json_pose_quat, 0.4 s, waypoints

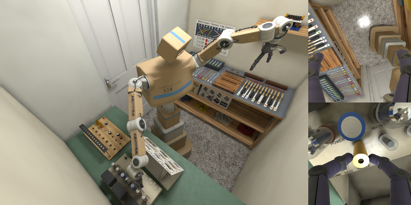R 468 -516 119, -3 0 -100, -100 3 3, 26, tips 0 -20 145, 0 23 146. L 388 437 647, 0 0 -100, 0 -100 0, 126, tips 0 75 146, 0 -74 147. Base. Camera 798 -489 1227, -61 27 -74, 47 88 -7
{"right": {"position": [0.468, -0.516, 0.119], "rotation": [0.010, 0.695, -0.719, -0.010], "gripper": 0.026, "thumb": [0.000, -0.020, 0.145], "index": [0.000, 0.023, 0.146]}, "left": {"position": [0.388, 0.437, 0.647], "rotation": [0.001, -1.000, 0.001, 0.000], "gripper": 0.126, "thumb": [0.000, 0.075, 0.146], "index": [0.000, -0.074, 0.147]}, "base": [0.000, 0.000, 0.000]}

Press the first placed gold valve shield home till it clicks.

{"right": {"position": [0.468, -0.517, 0.122], "rotation": [0.009, 0.695, -0.718, -0.009], "gripper": 0.032, "thumb": [0.000, -0.025, 0.145], "index": [0.000, 0.024, 0.146]}}
